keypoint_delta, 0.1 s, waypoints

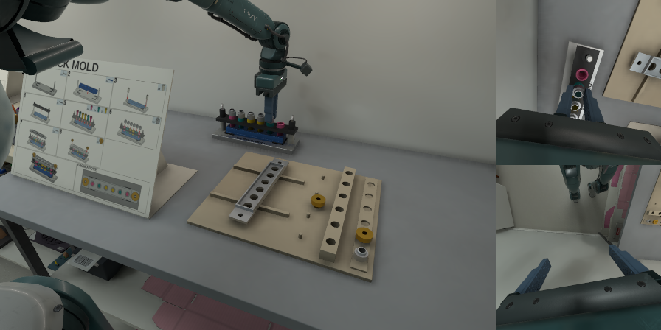R 61 -67 -117, 0 100 0, 8 0 100, 110. L 62 337 779, 0 100 0, -41 0 -91, 21. Base. Camera 425, 0 54 84, 100 0 0

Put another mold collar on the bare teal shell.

R500500500 L500500500504500510495500490 B500500500
